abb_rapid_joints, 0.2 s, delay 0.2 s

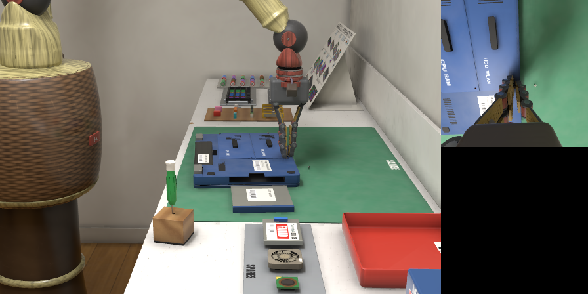R joints -2 44 28 68 0 40 -103, 714 22 50, 0 0 -100, 96 27 0, 4. Torso joints 299. Base. Camera 939 -1522 511, -24 93 -28, 97 25 -1
MoveAbsJ [-1.9,43.6,28.5,67.6,-0.3,40.3,-103.4], vmax, fine, tool0;
g_MoveTo 4.0;
Set_torso [299.3];
Set_base [0.0,0.0,0.0];

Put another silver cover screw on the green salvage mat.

MoveAbsJ [-1.9,42.3,28.4,68.3,-0.3,40.9,-103.4], vmax, fine, tool0;
g_MoveTo 0.0;
